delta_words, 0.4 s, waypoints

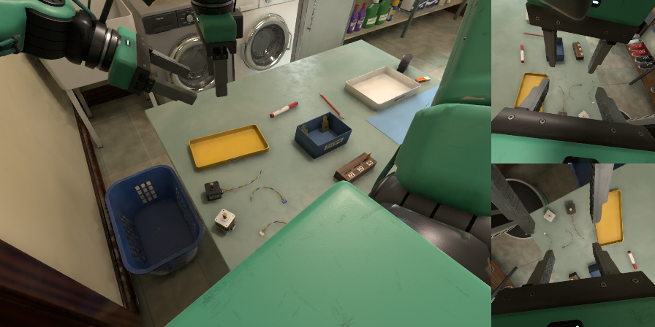R -54 268 430, -3 100 -1, -28 0 96, 63. L -110 264 408, 78 59 22, 27 0 -96, 77. Camera 645, 0 77 64, 100 0 0

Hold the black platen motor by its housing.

R down 101 near 1 L right 1 down 101
